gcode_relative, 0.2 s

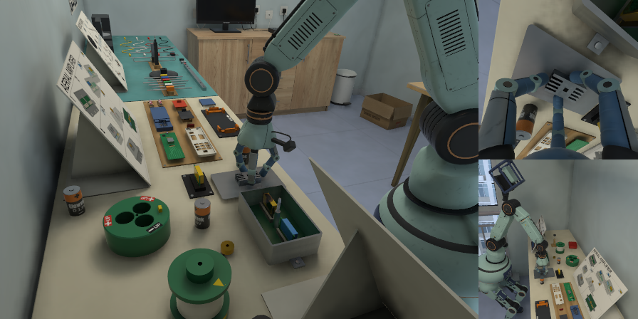R 381 -39 847, 0 0 -100, 91 41 0, 38, tips 0 -25 145, 25 14 147, -24 14 147. Base. Camera 401 634 1287, 2 -86 -51, -100 -6 6

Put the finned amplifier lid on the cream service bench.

G91 G1 X0.1 Y0.1 Z18.7 A0.0 B0.0 C0.0 S50.0
M100 (thumb) 0.0 -3.8 1.1
M100 (index) 3.0 1.2 0.2
M100 (middle) -4.1 2.2 0.2
